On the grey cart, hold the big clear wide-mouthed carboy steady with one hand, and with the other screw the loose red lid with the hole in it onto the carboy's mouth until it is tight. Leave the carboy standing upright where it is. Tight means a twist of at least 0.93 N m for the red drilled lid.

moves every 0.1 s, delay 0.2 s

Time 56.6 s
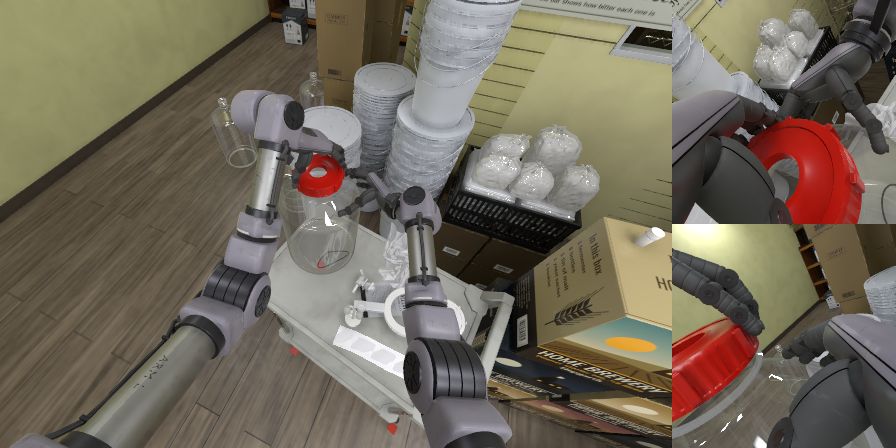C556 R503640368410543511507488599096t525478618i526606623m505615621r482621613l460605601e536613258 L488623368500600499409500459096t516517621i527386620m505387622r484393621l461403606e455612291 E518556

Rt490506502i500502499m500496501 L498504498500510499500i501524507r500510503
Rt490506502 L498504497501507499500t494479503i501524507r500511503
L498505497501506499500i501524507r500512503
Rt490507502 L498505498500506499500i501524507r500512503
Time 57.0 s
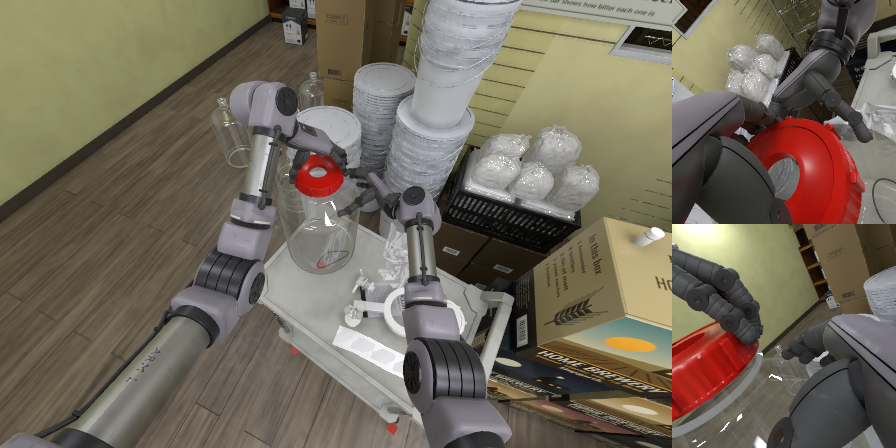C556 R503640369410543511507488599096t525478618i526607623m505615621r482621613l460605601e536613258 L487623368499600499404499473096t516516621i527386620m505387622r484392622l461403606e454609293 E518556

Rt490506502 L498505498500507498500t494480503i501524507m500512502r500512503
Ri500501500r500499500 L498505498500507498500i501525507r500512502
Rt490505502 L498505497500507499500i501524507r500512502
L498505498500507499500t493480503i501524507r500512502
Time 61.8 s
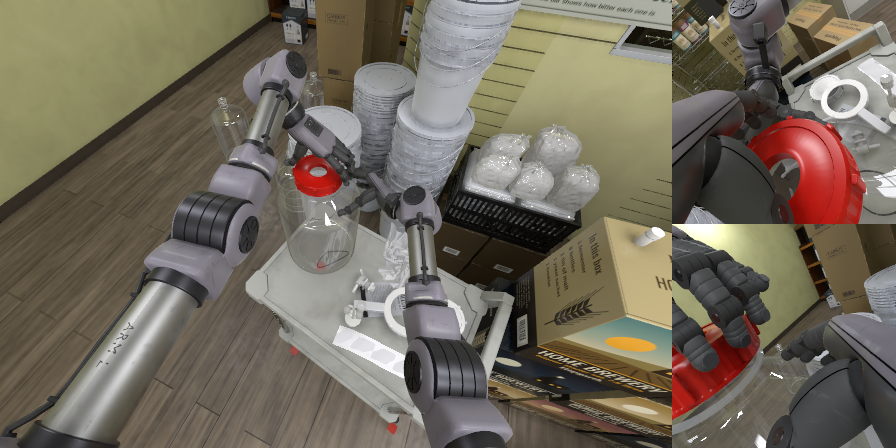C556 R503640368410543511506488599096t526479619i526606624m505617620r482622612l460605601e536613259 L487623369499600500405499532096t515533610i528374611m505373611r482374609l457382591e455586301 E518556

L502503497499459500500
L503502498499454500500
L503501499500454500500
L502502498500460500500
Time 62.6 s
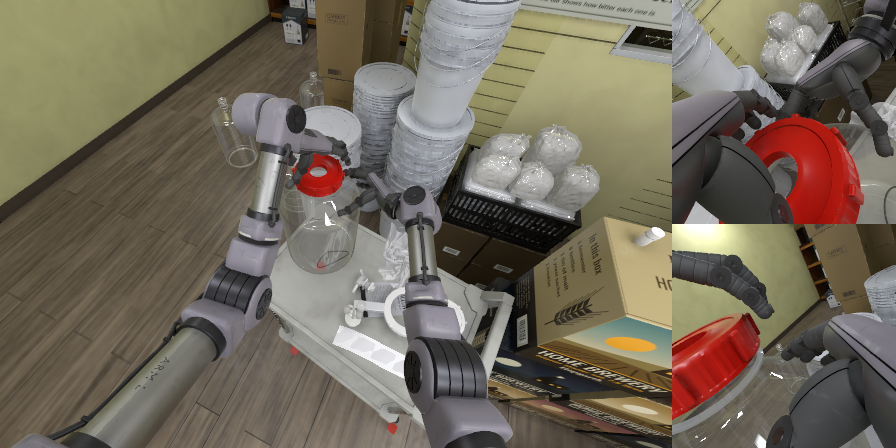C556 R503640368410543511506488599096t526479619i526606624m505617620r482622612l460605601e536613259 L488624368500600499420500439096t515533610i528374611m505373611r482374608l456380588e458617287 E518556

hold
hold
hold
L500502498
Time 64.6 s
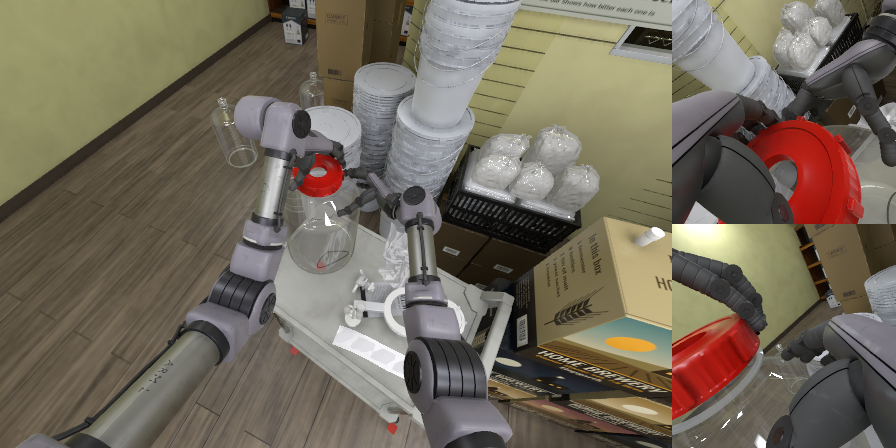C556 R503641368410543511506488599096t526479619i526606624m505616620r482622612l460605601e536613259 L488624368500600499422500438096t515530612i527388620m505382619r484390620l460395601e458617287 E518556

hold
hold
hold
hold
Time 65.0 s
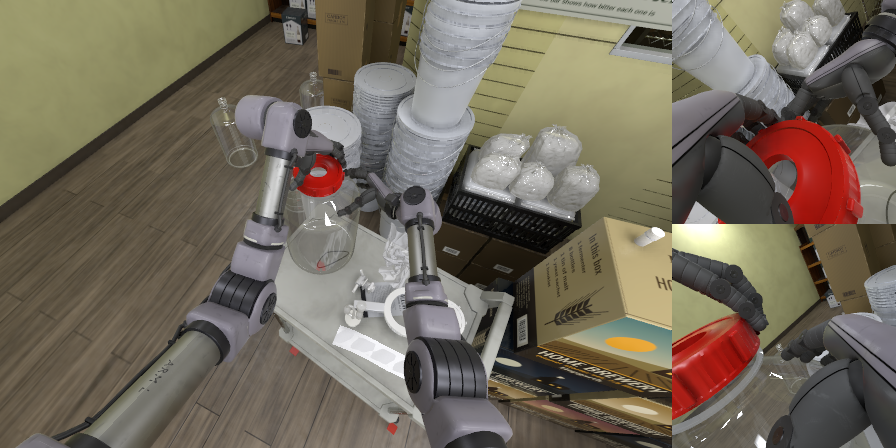C556 R503641368410543511506488599096t526479619i526606624m505616620r482622612l460605601e536613259 L488624368500600499422500438096t514531611i527386620m505383619r483390620l460395601e458617287 E518556

hold
hold
hold
hold
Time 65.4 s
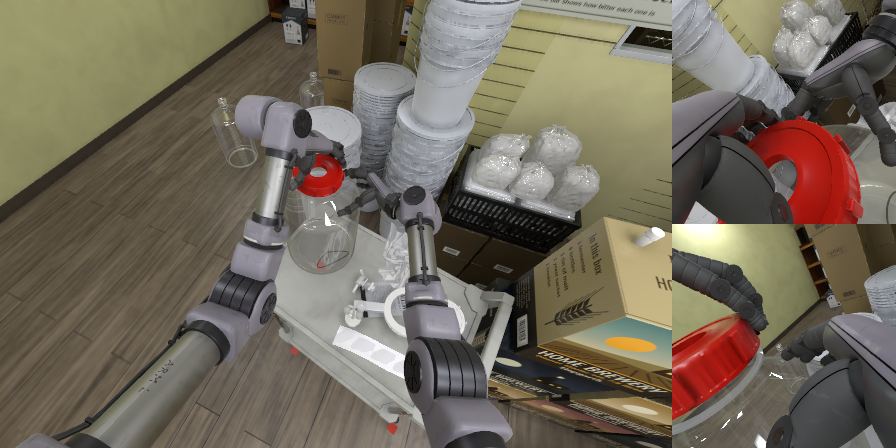C556 R503641368410543511506488599096t526479619i526606624m505616620r482622612l460605601e536613259 L488624368500600499422500438096t514531611i527386620m505383619r483390620l460395601e458617287 E518556

hold
L499503498500503500500
L498503498500508500500
L498503499500514500500
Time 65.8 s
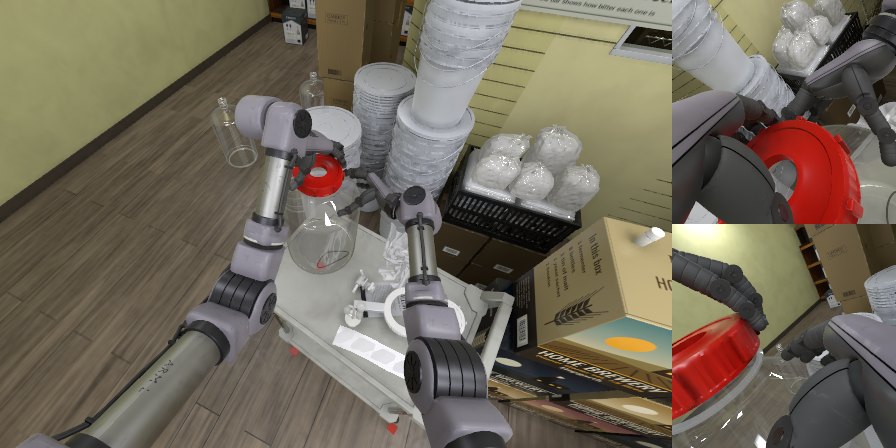C556 R503641368410543511506488599096t526479619i526606624m505616620r482622612l460605601e536613259 L488624368500600499422500438096t514531611i527386620m505383619r484390620l460395601e458617287 E518556

L498503499500519499500
L498503499500522499500
L496503499500523499500t494496502i501502500m500501500
L497504499500523499500t494495503i501503501m500501501r500501501l500501500
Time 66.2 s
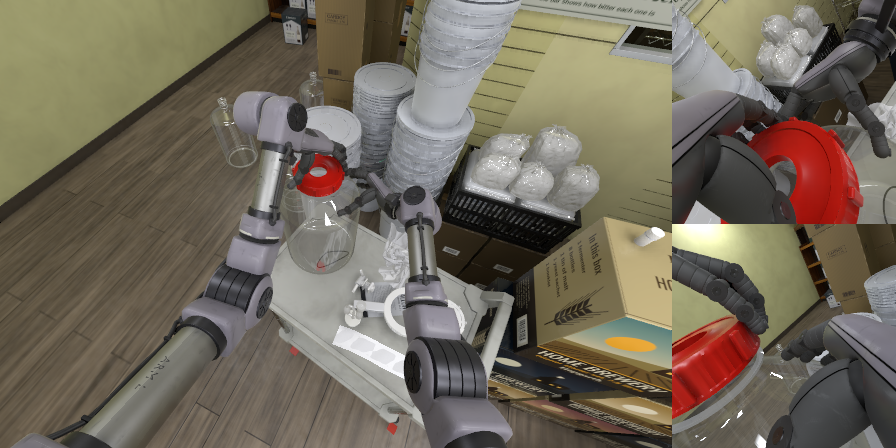C556 R503641368410543511506488599096t526480619i526606624m505617620r482622612l460605601e536612259 L488624368500600499411500455096t518531611i527387620m505385619r483390619l460395601e455613291 E518556

L498504498500523499500t498495503i500505502r500501500l500502501
L498504499500520500500t498496502i500504502r500503501
L498504498500515499500r500503501
L498504498500511499500t495496502
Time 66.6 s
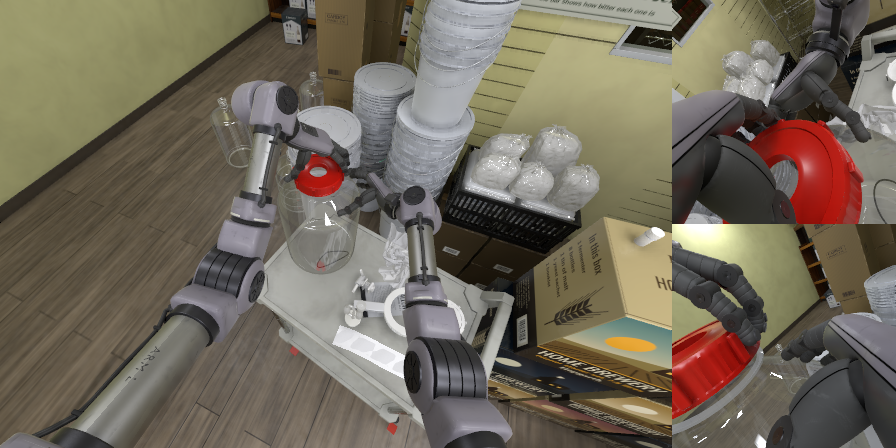C556 R503641368410543511506488599096t526479619i526606624m505616620r482622612l460605601e536613258 L488624369500600500401500483096t519530613i527387620m505386620r483389619l460396602e454606295 E518556

L498504497500510499500t494496502
L498504498499510499500
L498504498499510499500
L498504498500510500500
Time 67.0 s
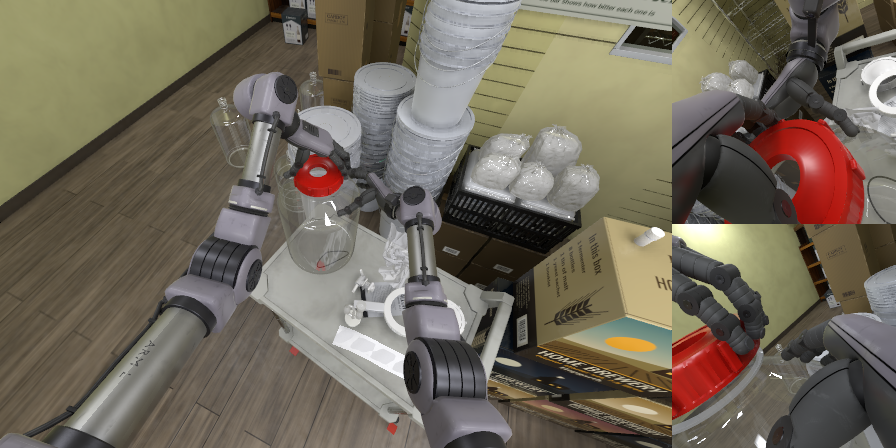C556 R503641368410543511507488599096t526479619i526606624m505616620r482622612l460605601e536613258 L488624369500600500400500496096t519530612i527388620m505386621r483389620l460396602e454602296 E518556

L498504498500510500500
L498504498500510499500
L498504498500510499500
L498504497500510499500
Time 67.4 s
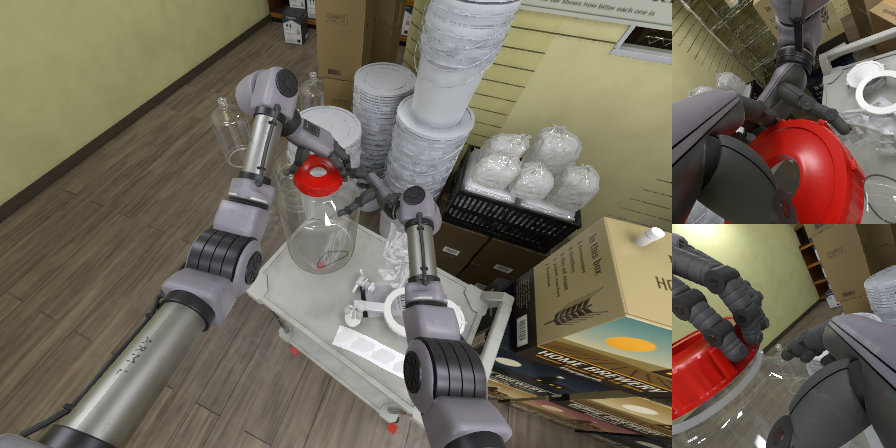C556 R503641368410543511507488599096t526479619i526606624m505616620r482622612l460605601e536613258 L488624369500600500400500506096t518530612i527388620m505386621r483390620l460396602e454598298 E518556

L498504498499510499500
L498504498499513499500
L498504499500518500500t494496501i501503501r501502501
L498504498500518499500
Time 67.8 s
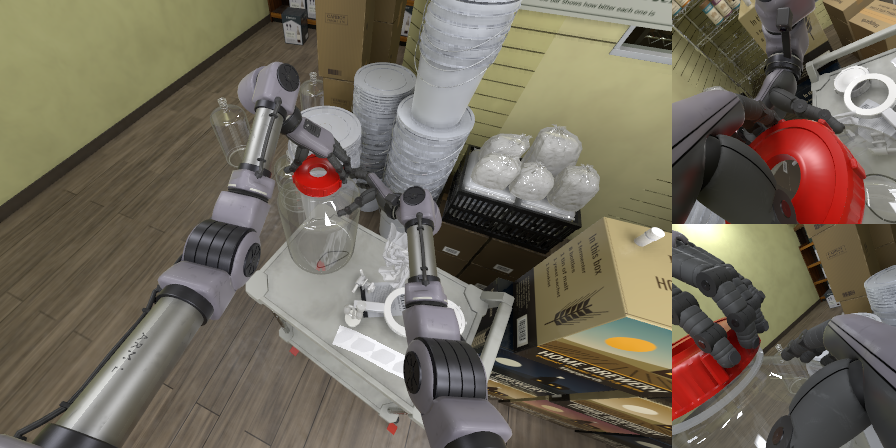C556 R503641368410543511507488599096t526479619i526606624m505616620r482622612l460605601e536613258 L488624369500600499401500517096t518530612i527388620m505386621r483390620l460396602e455592300 E518556

hold
Li501504502r501503501
hold
hold
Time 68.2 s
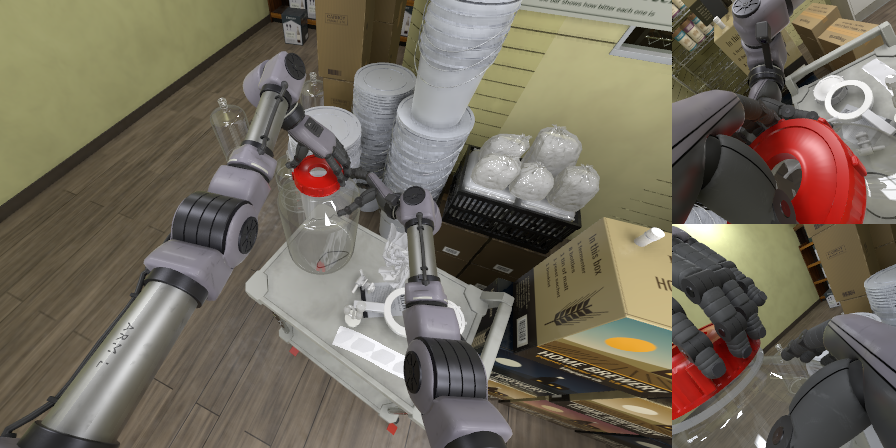C556 R503641368410543511507488599096t526479619i526606624m505617620r482622612l460605601e536613258 L488624369500600500406500533096t517530612i527387620m505386621r484390620l460396602e456582302 E518556

L499501498500500500500
hold
L499502498
hold
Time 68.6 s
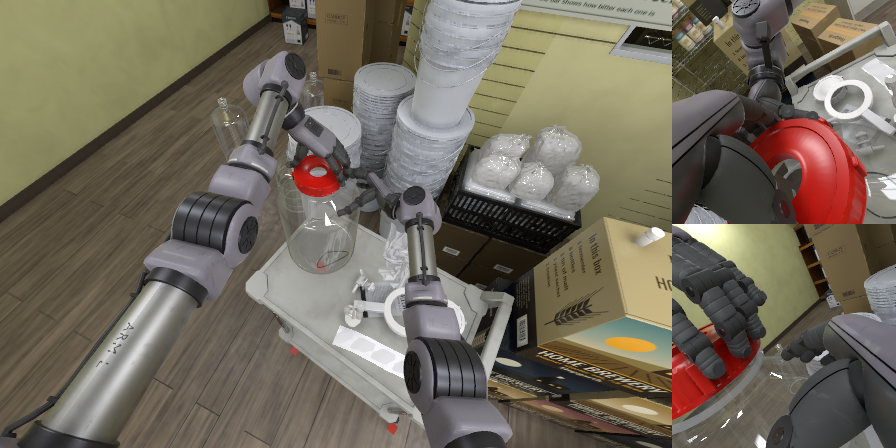C556 R503641368410543511507488599096t526480619i526606624m505617620r482622612l460605601e536613259 L488624369499600500405499531096t516529612i527387620m505386621r484390620l460396602e456583301 E518556

L499501499500500500500t498497502i501504502
hold
Li500505502m500501501
hold
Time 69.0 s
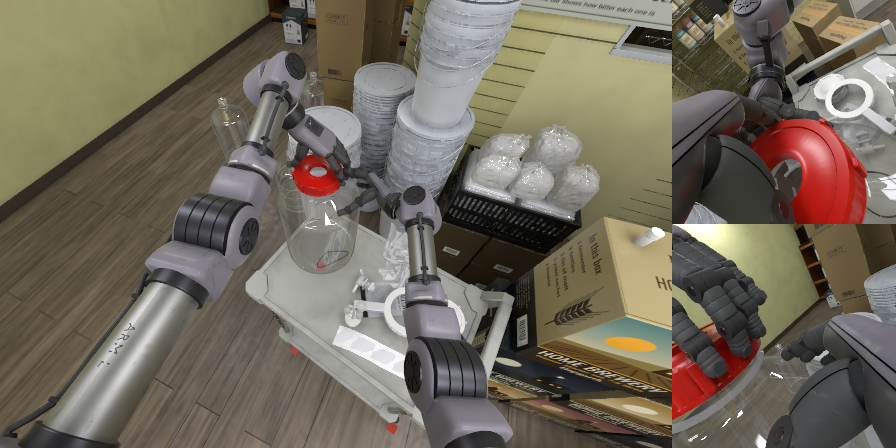C556 R503641368410543511506489599096t526480619i526606624m505617620r482622612l460605601e536612259 L488624369499600500405499531096t516529612i527387621m505386621r484390620l460396602e456583301 E518556

Lt499498502i500504501m500501500r500502501
Lt500499500i500501500m500500499r500501500
Lt500500499i500499500m500499499r500499500
Lt500501499i500498500m500498499r500499499l500499499
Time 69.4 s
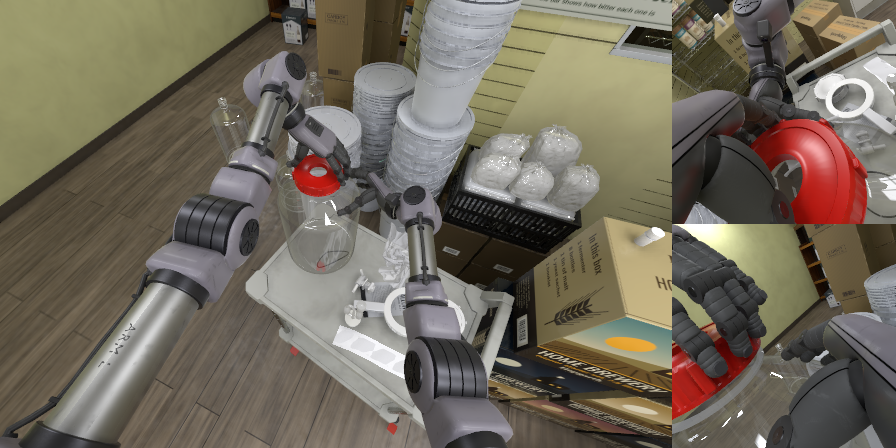C556 R503641368410543511506489599096t526480619i526606624m505617620r482622612l460605601e536612259 L488624369499600500405499531096t516530613i527388621m505387621r484390620l460396602e456583301 E518556

Lt499501499i500499499m500497499r500499499l500498499
Lt499502499i500499499m500497499r500499499
Lt499505497i500497497m500496497r500496498l499496498
Lt499508495i501492494m500491494r499492495l499494495
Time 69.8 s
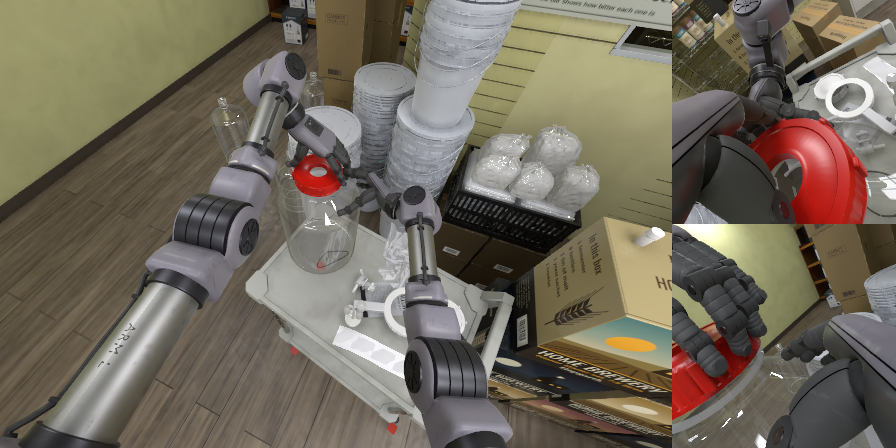C556 R503641368410543511506488599096t526480619i526606624m505617620r482622612l460605601e536613259 L488624369499600500405499531096t516530611i527386620m505385620r483389619l460395601e456583301 E518556

Lt500506496i501490492m500491493l498491492
Lt500502498r499491493l498492493
L500501498499499500500t500499500r499494494
L499503497499493499500t500498501m500499499r499494495
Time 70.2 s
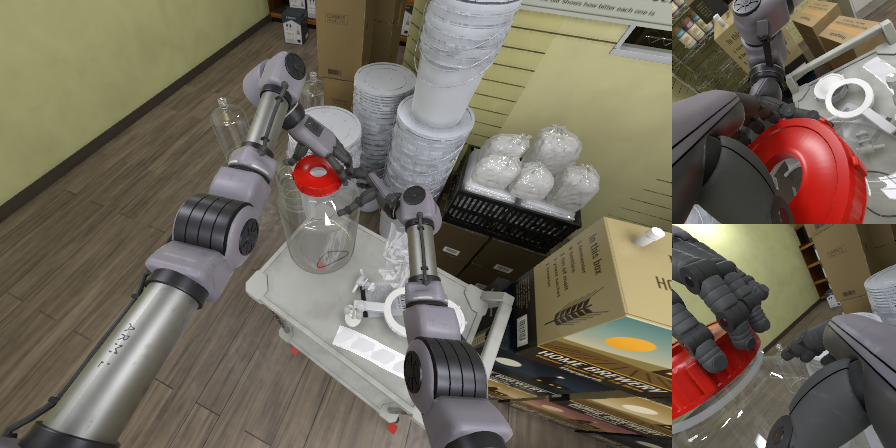C556 R503640368410543511506488599096t526480619i526606624m505617620r482622612l460605601e536613259 L488624369499600500405499532096t515537607i528377613m505376613r483381615l458389597e456583301 E518556

L498505497499483499500t500498502l499494494
L499505496499469500500t500498502l499494494
L501502497500460500500t500498501
L501502497500454500500t500498501
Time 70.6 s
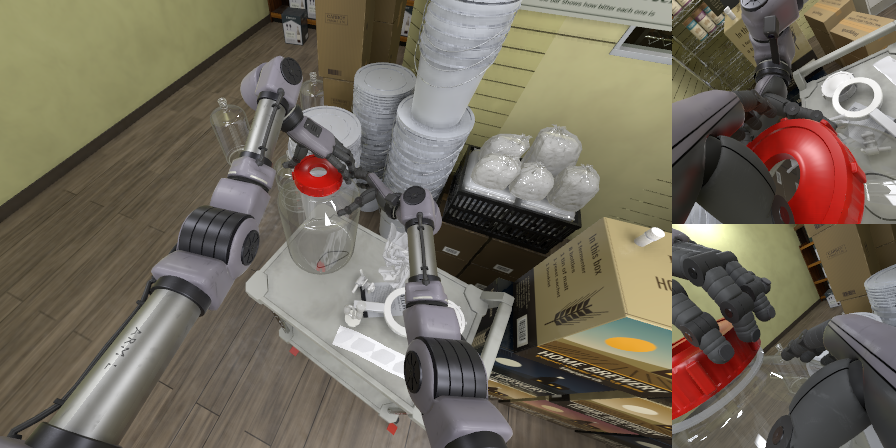C556 R503641368410543511506488599096t526480619i526606624m505617620r482622612l460605601e536613259 L487624369500600499401500516096t515535609i528374611m505374612r482374609l457384593e454598298 E518556

L501502498500453500500t500498501
L502501498500460500500
L502501498500469500500
L501501498500482500500t501498501
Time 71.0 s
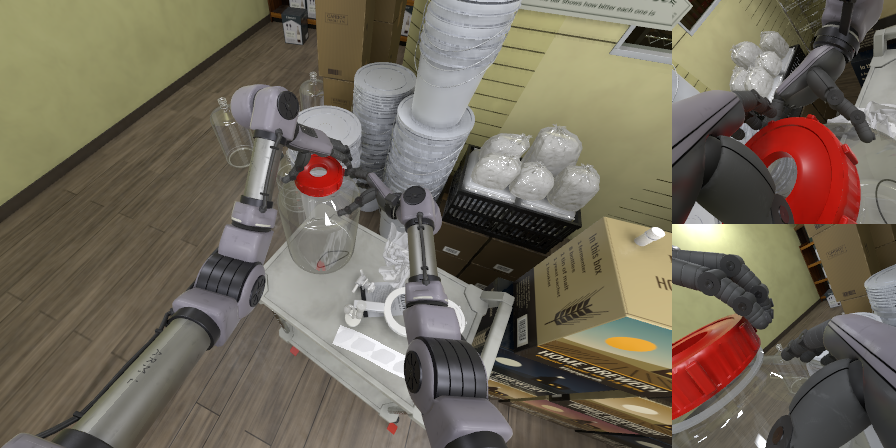C556 R503641368410543511506488599096t526480619i526606624m505617620r482622612l460605601e536613259 L488624368500600499411500455096t515534609i528374611m505374612r482374609l457382590e456615289 E518556

hold
L500501499
hold
Li500502502m500501501r500502502l501502502
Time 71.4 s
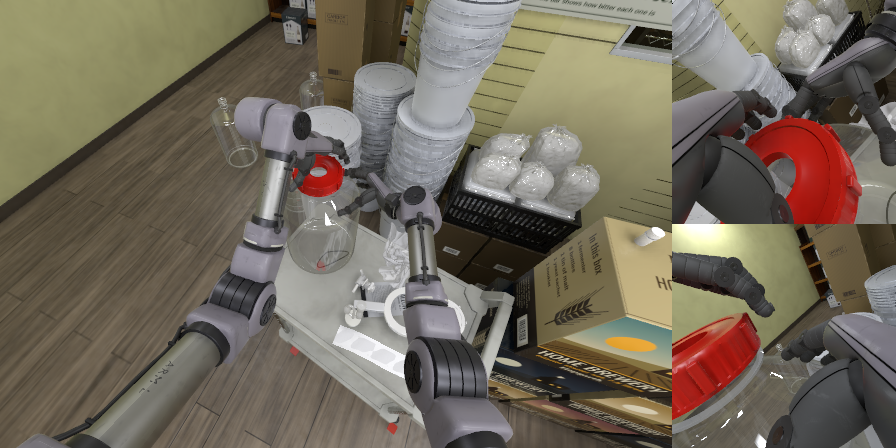C556 R503641368410543511506488599096t526480619i526606624m505617620r482622612l460605601e536613259 L488624368501600500423500436096t515533610i528374611m505374612r482374609l457382590e458618287 E518556

Li499506504m500505504r501506504l501505505
Lt501500500i499509507m500508507r501509507l502508507
Li499510508m500510508r501510507l502508507
Li499511507m500511507r501511507l502509507
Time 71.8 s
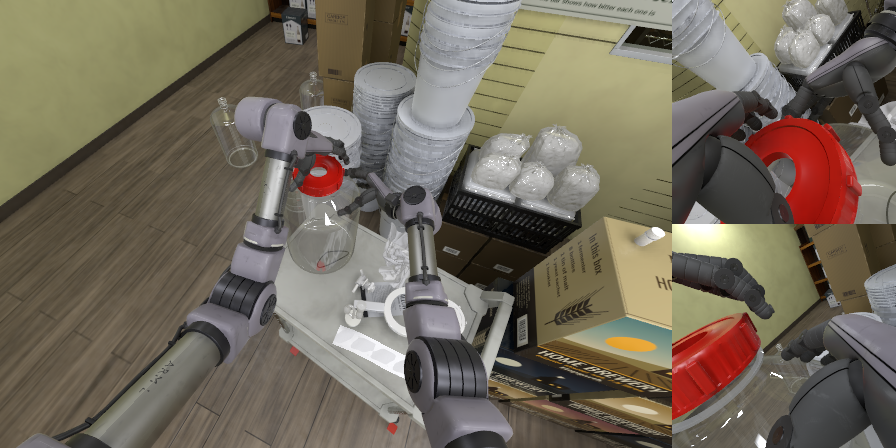C556 R503641368410543511506488599096t526480619i526606624m505617620r482622612l460605601e536613259 L488624368500600500423500437096t515533610i528378614m505377614r482378612l458386594e458617287 E518556

Li499511506m500511506r501511506l502509506
Li500502501m500511505r501511504l502509505
Lt500499501i500504502m500501500r500504502l500502501
Lt499495504i500506502m500501499
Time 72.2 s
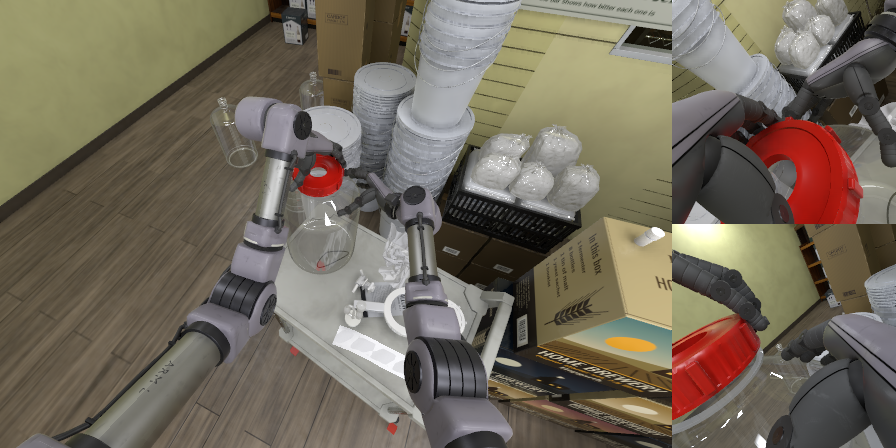C556 R503641368410543511506488599096t526479619i526606624m505617620r482622612l460605601e536613258 L489624368501600500423501437096t515533610i527387621m505388623r484392620l460397603e458617287 E518556

Lt499494504i499507502
Lt500494504i499507503l500500501
Lm500502501
hold
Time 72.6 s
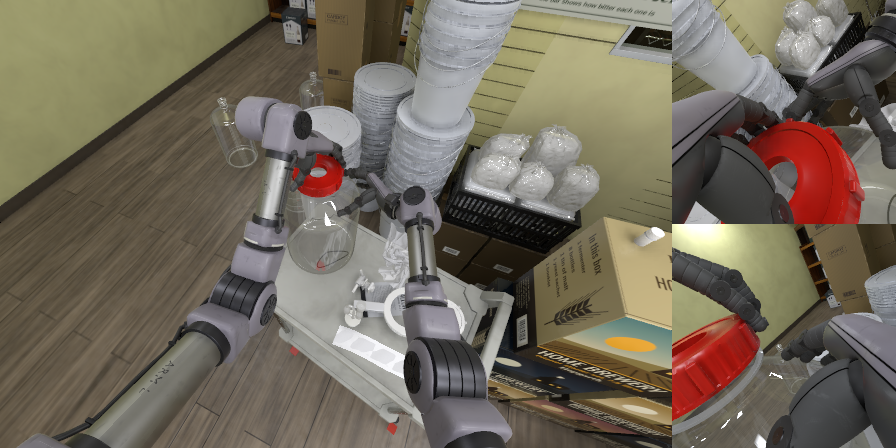C556 R503641368410543511506488599096t526479619i526606624m505616620r482622612l460605601e536613258 L489624368501600500423500437096t515531611i527389621m505388622r484393621l460398603e458617287 E518556

hold
hold
hold
hold
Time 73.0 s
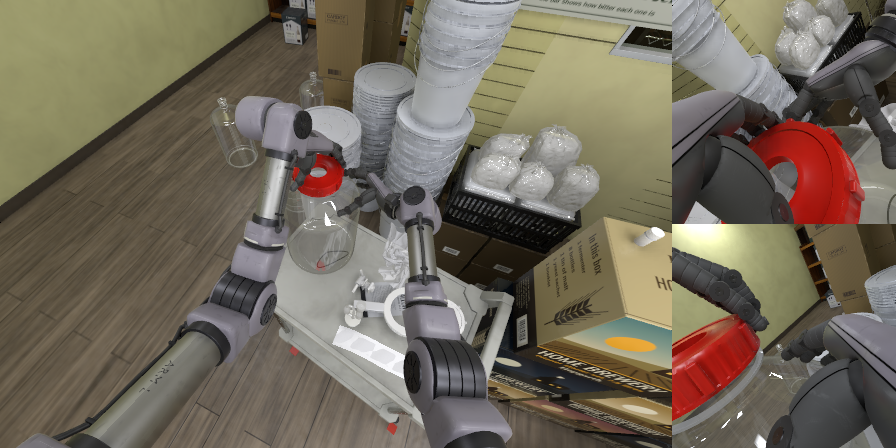C556 R503641368410543511506488599096t526479619i526606624m505616620r482622612l460605601e536613258 L489624368501600500423500437096t515531612i527387621m505388623r484393621l461400604e458617287 E518556

hold
hold
hold
L498503498499501500500
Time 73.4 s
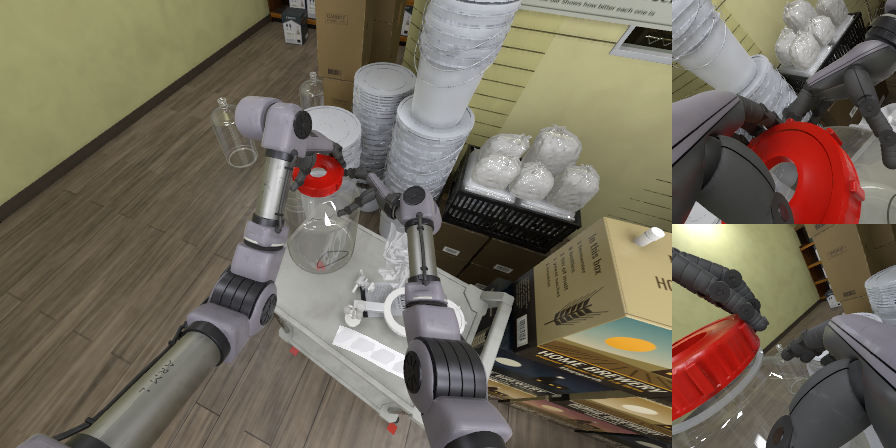C556 R503641368410543511506488599096t526479619i526606624m505616620r482622612l460605601e536613258 L489624368501600500423501437096t515531612i527387621m505388623r484393621l461400604e458617287 E518556

L497504498499508500500
L497504498500516501500
L497504498500521501500t498497501i499508503m500502500
L498504497500523500500t495497501r500502500
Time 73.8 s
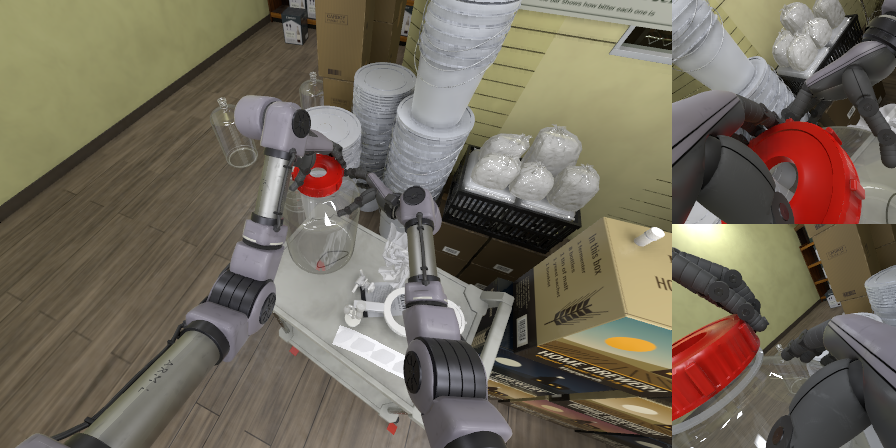C556 R503641368410543511506488599096t526479619i526606624m505616620r482622612l460605601e536613258 L488624369501600499418500442096t517530613i527387621m505389623r484394621l461400604e457616289 E518556

L498504497499524500500
L498504497499524500500
L497504498500519500500
L497504498500513499500t494496502i500507502r500499500
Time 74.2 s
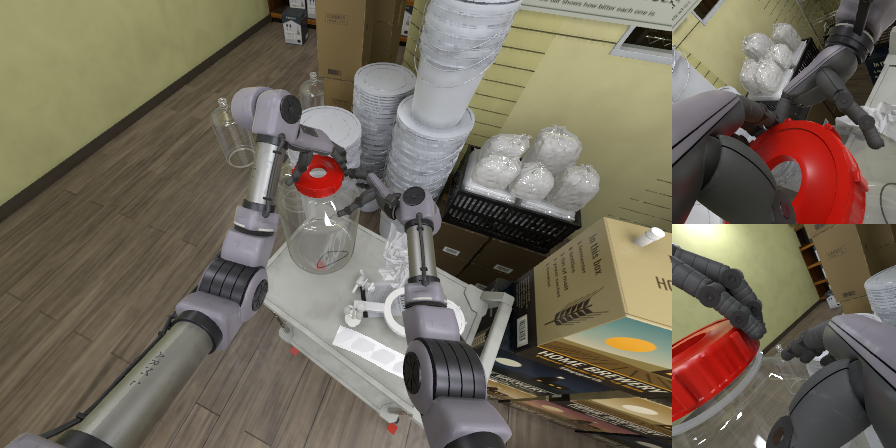C556 R503641368410543511507488599096t526479619i526606624m505616620r482622612l460605601e536613258 L488624369500600499405500468096t517531612i527388621m505389623r484395621l461400604e454610293 E518556

L498504497500510500500
L498504497500510500500
L498504498500510499500
L497504498499510499500i500505502m501501500r501501500
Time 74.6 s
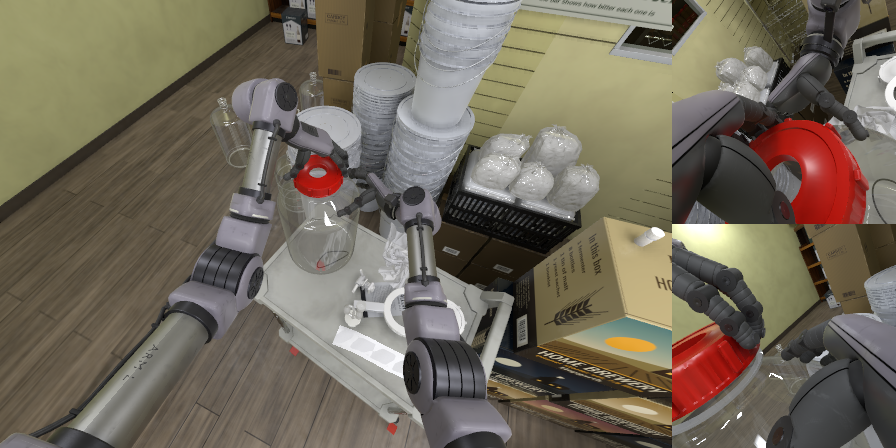C556 R503641368410543511507488599096t526479619i526606624m505616620r482622612l460605601e536613258 L488624369500600500401500484096t516531612i527389621m505389623r484395621l461400604e454606295 E518556

L497504498499510500500
L497504498500510499500
L497504498500510499500
L497504498500510499500
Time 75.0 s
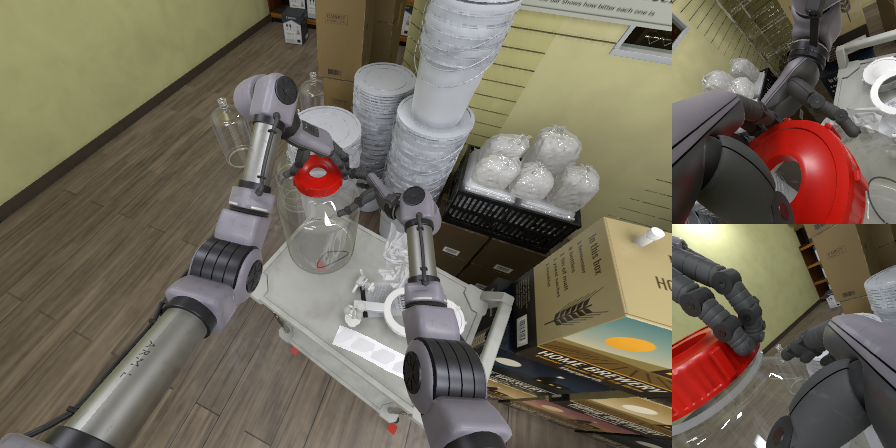C556 R503641368410543511507488599096t526479619i526606624m505616620r482622612l460605601e536613258 L488624369500600499400500494096t516531612i527388621m505389622r484395621l461400604e454603296 E518556

L498504498500510499500
L497504498499510499500t495496502i500506502m501501500
L497504498499515499500i500506502m501501500
L497504499500520499500i501506502m501501500
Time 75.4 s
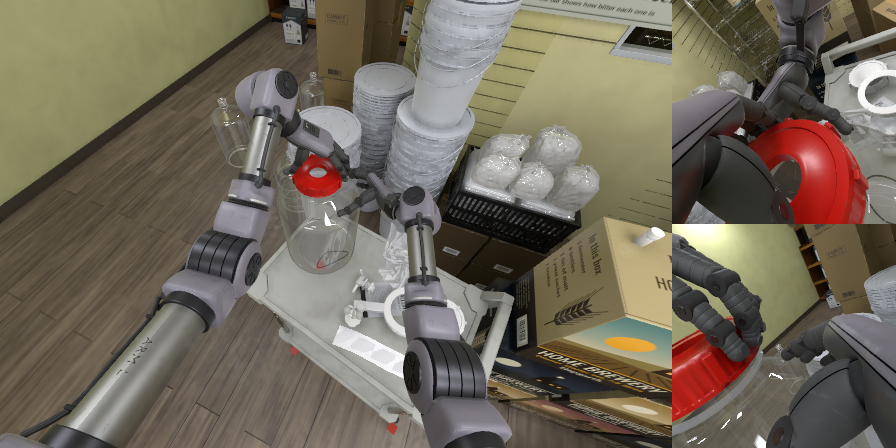C556 R503641368410543511507488599096t526479619i526606624m505616620r482622612l460605601e536613258 L488624369500600500400500505096t516531612i527388621m505389622r484395621l461400604e454599298 E518556

L497504499500521499500i501506502m501501500
L497504498500519499500i501506502m501501500
L497504497500512499500i501506502m501501500
Li501506502m501501500r501500500
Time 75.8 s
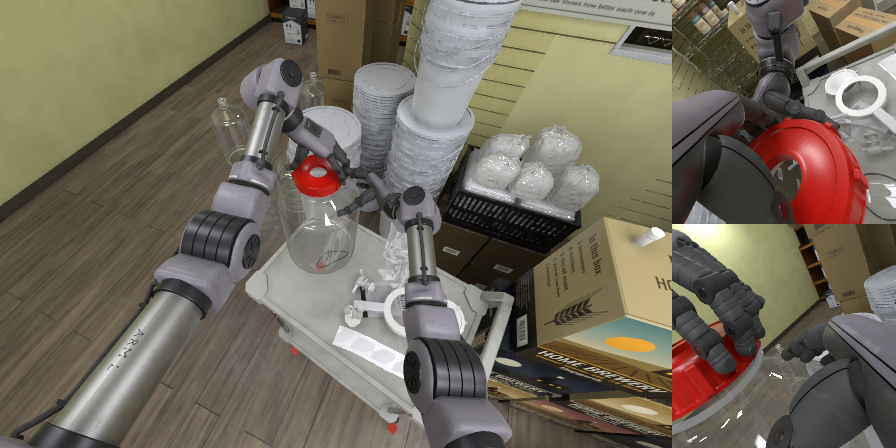C556 R503641368410543511507488599096t526479619i526606624m505617620r482622612l460605601e536613259 L488624369500600500404500528096t516531612i527389621m505389622r484395621l461400604e456585301 E518556

L497504497499503499500i501506502m501501500
Li501506503m501501501
Li501505503m501502501
L499501498500500500500i501506503m501502500
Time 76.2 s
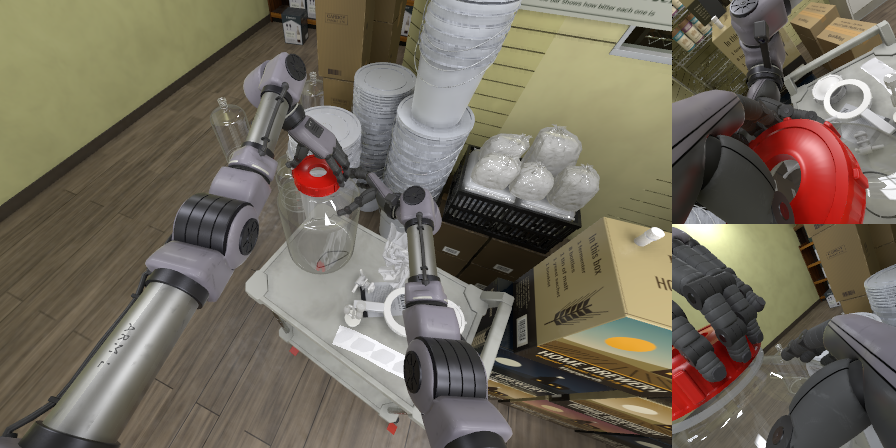C556 R503641368410543511507488599096t526480619i526606624m505617620r482622612l460605601e536613259 L488624369500600500406500533096t516531612i527389621m505389622r484395621l461400604e456582302 E518556

Li501508503m501501500
Lt495496502i501508503m501501500
Lt497496502i501507502m501501500
L499501499500500500500t498496502i501506502m501501500
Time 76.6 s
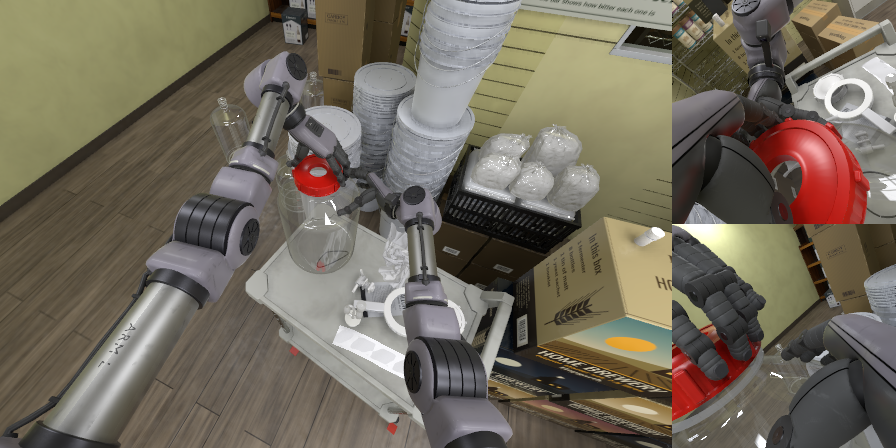C556 R503640368410543511506489599096t526480619i526606624m505617620r482622612l460605601e536612259 L488624369499600500405499532096t514530612i527388621m505389622r484395621l461400604e456583301 E518556

Li501506502m501501500
Li501506502m501501500
Li501505502m501501500
Lt499496503i501505502m501501500
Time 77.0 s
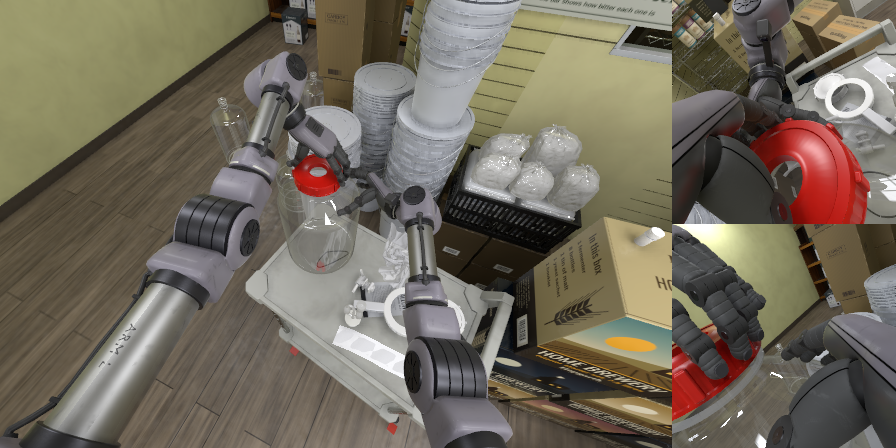C556 R503640368410543511506489599096t526480619i526606624m505617620r482622612l460605601e536612259 L488624369499600500405499531096t513530611i527389621m505389622r484395621l461400604e456583301 E518556

Lt500498501i500502501l500499500
Lt500500499i500501500m500499500
Lt500501500i500500499r500499500
Lt499501499i500500499m500499499
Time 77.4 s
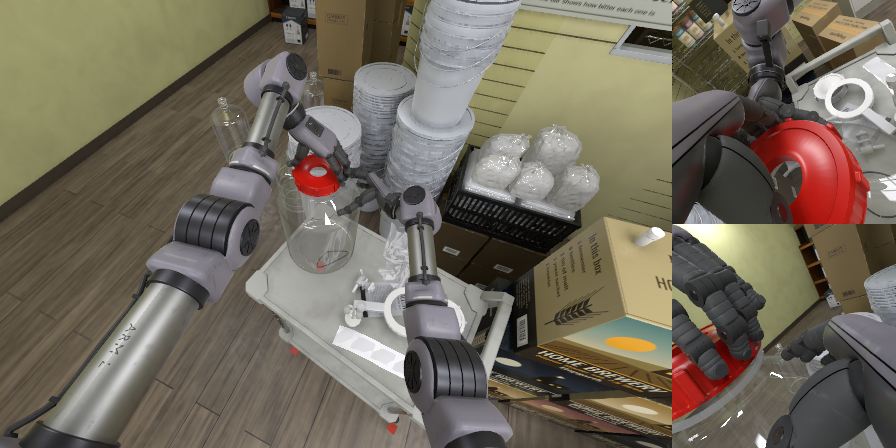C556 R503641368410543511506489599096t526480619i526606624m505617620r482622612l460605601e536612259 L488624369499600500405499532096t514531611i527388621m505389622r484395621l461400604e456583301 E518556

Lt499502499i500499500m500499499r500498500l500499500
Lt499502498i500498499m500498498r500497499l500498499
Lt500505496i501494496m500494496r499494497l499496497
Lt501505497i501489492m500489493r499492495l498491494
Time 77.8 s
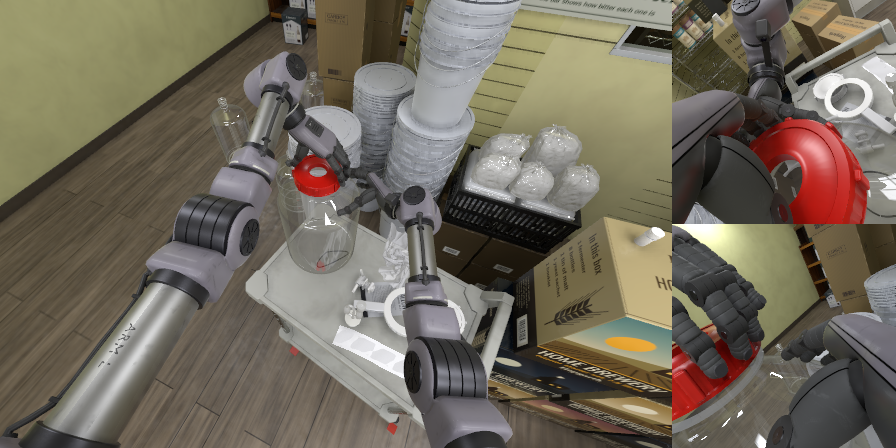C556 R503641368410543511506488599096t526480619i526606624m505617620r482622612l460605601e536613259 L488624369499600500405499532096t513532610i527387620m505388621r484394621l460399604e456583301 E518556

Li501489492m500489493r499490494l498492495
Lt501502499m500492494r499492494l498490492
Lt501499501r499490493l498490491
Lt501498502r499492494
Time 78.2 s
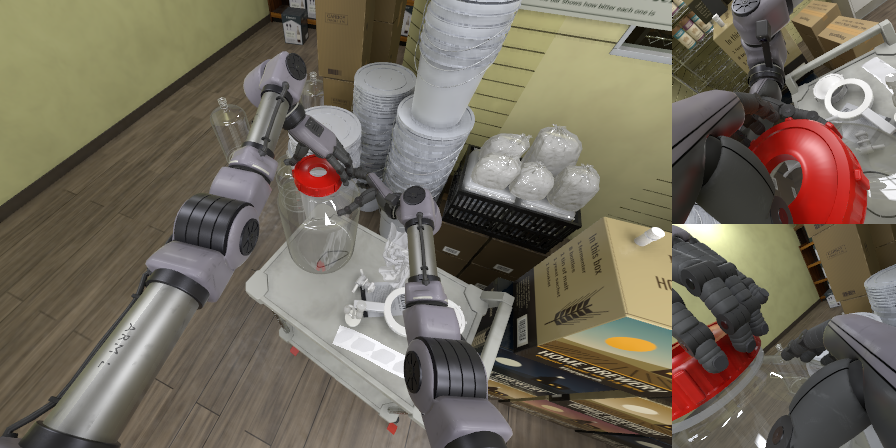C556 R503641368410543511506488599096t526480619i526606624m505617620r482622612l460605601e536613259 L488624369499600500405499532096t514537607i528376612m505376614r483384616l459391599e456583301 E518556

L499502498499496499500t501497502l499493494
L498504498499487499500t500497502
L497504497499474500500t500497501r500499499
L499502497500462500500
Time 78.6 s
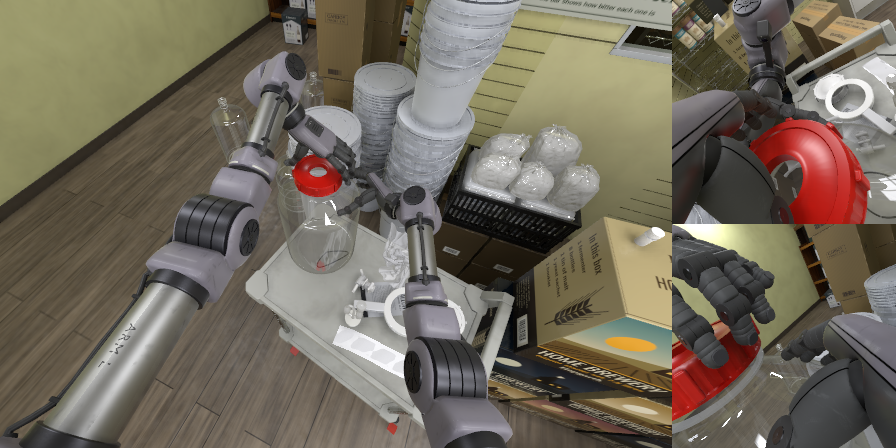C556 R503641368410543511506488599096t526480619i526606624m505617620r482622612l460605601e536613259 L488624369500600500404500528096t515535609i528375611m505374612r482375609l456381590e455590300 E518556

L500501497500454500500
L501501497500450500500
L502501498499448500500t501500500
L503501499500447500500
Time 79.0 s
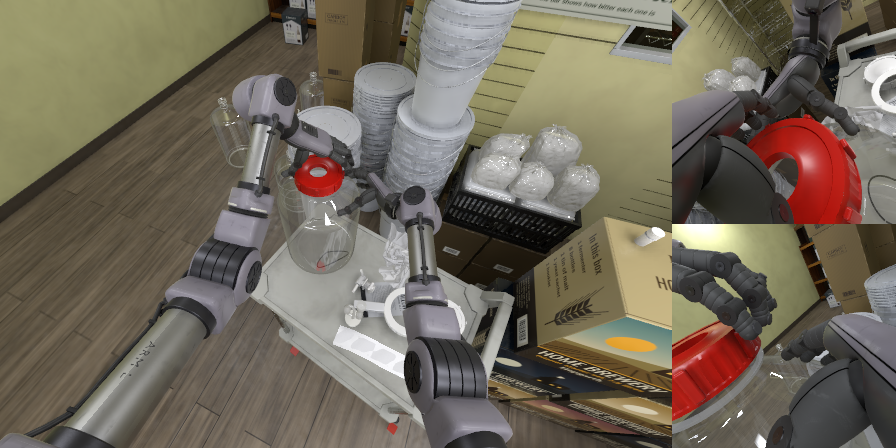C556 R503641368410543511506488599096t526480619i526606624m505617620r482622612l460605601e536613259 L487624369500600500404500473096t515532610i528375611m505374612r482374608l456380589e454612292 E518556

L502501499500446500500
L502501499500446501500
L502501499500446501500
L502501500500446501500
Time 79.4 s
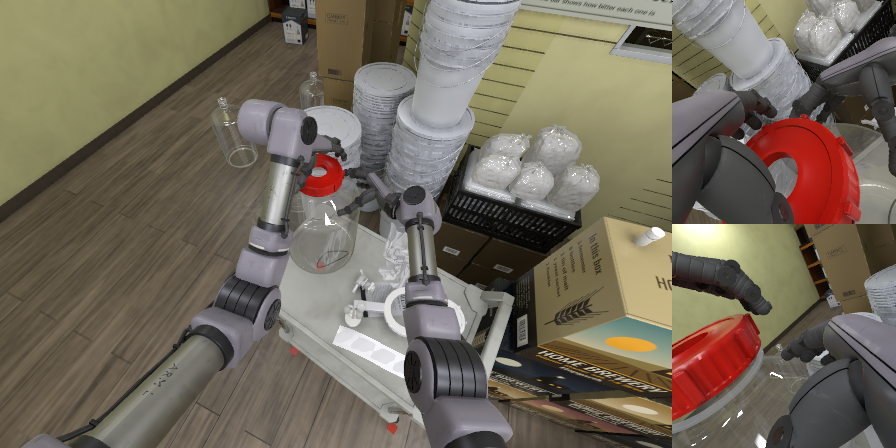C556 R503641368410543511506488599096t526480619i526606624m505617620r482622612l460605601e536613259 L488624368501600499448500415096t515532610i528375611m505374612r482374608l456380589e465620282 E518556

L501500500500451502500
L501500500500459502500
L502500500500470502500
L501500499500484501500
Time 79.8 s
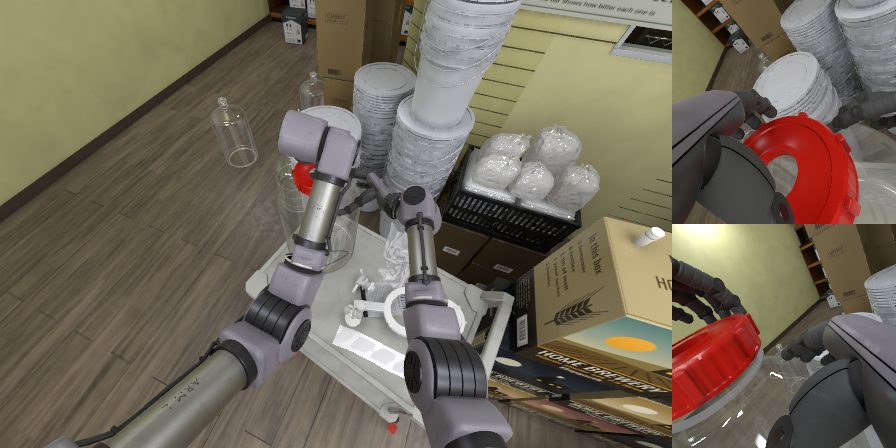C556 R503640368410543511506488599096t526480619i526606624m505617620r482622612l460605601e536613259 L488624369502600499518499402096t515532610i528375611m505374612r482374608l456380589e477617278 E518556

L500501499500495501500
hold
hold
hold
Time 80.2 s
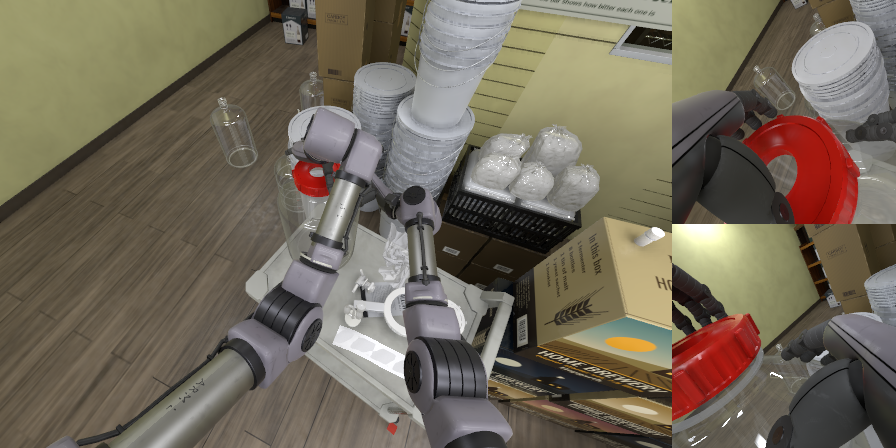C556 R503641368410543511506488599096t526480619i526606624m505617620r482622612l460605601e536613259 L489624369501600499538499407096t515532610i528375611m505374612r482374608l456380589e479615278 E518556

hold
L499500499
hold
hold
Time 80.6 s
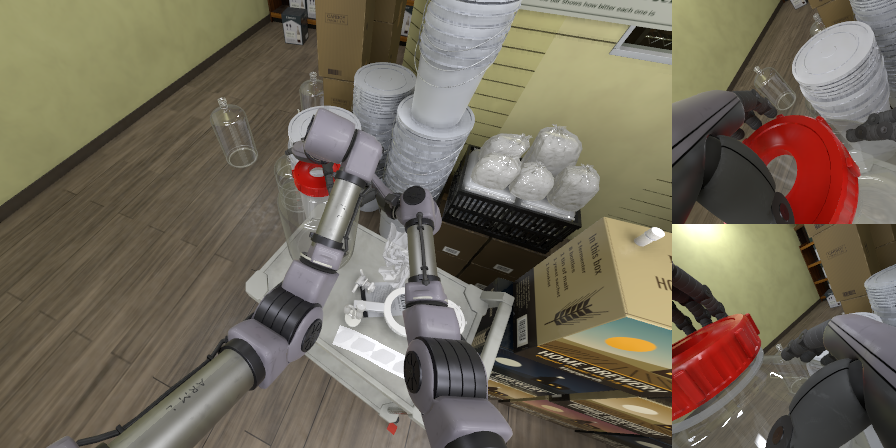C556 R503641368410543511506488599096t526480619i526606624m505617620r482622612l460605601e536613259 L489624369500600499537499407096t515532610i528375611m505374612r482374608l456380589e479615278 E518556

hold
Lt500498503i500503502m500502502r500503502l500502502
Lt500494506i499506505m500506505r501506505l501505505
Lt500490506i499509507m500509507r501509507l502508508
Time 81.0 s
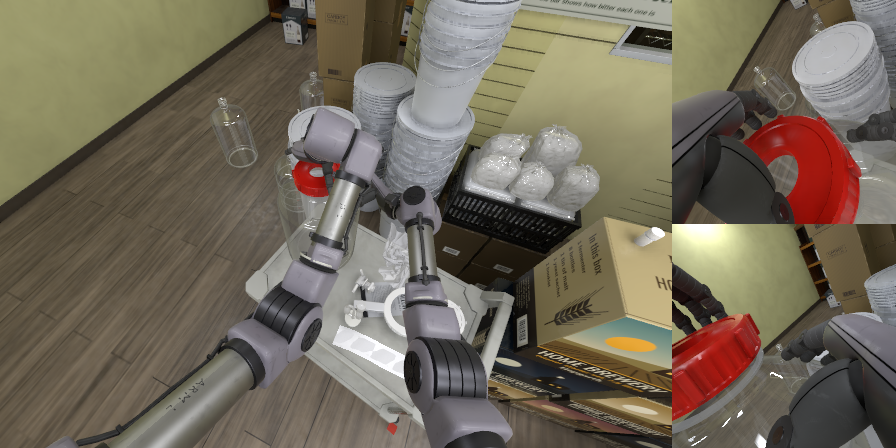C556 R503641368410543511506488599096t526480619i526606624m505617620r482622612l460605601e536613259 L489624369500600499537499407096t515532610i528375611m505374612r482374608l456380589e479615278 E518556

Lt500489506i499511508m500511508r501510508l502509508
Lt500491504i499511507m500511507r501511507l502510508
Lt499498503i500504502m500503502r501506504
Lt499501499i500504501m500500499r500503501l500502501
